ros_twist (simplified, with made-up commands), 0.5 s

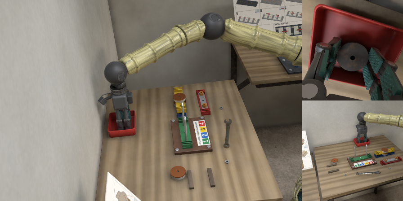R 961 -289 30, 1 0 -100, -22 -98 0, 52. Camera 1057 947 951, -14 -82 -56, -96 24 -11

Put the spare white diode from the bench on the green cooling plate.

twist: {linear: {x: 0.001, y: 0.001, z: 0.007}, angular: {x: 0.00, y: 0.00, z: 0.00}}
gripper: {position: 0.064}
